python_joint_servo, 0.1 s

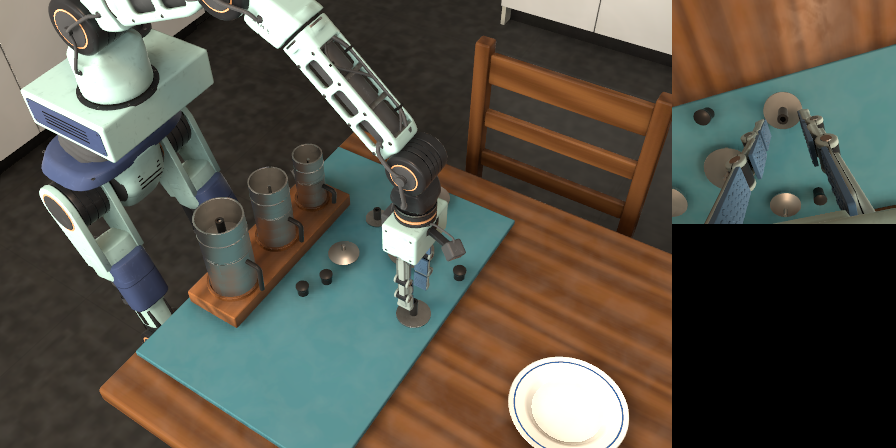R joints -2 60 -2 72 2 48 1, 642 13 88, 0 0 -100, -1 -100 0, 38. Torso joints 410. Base. Camera 1032 -655 1090, -43 53 -74, 82 57 -7
arm.servo_j([-0.037, 1.048, -0.027, 1.251, 0.029, 0.845, 0.011])
arm.gripper.move(0.038)
torso.move(0.410)
base.move(0.000, 0.000, 0.000)

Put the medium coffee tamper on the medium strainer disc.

arm.servo_j([-0.038, 1.075, -0.026, 1.240, 0.029, 0.829, 0.012])
arm.gripper.move(0.028)
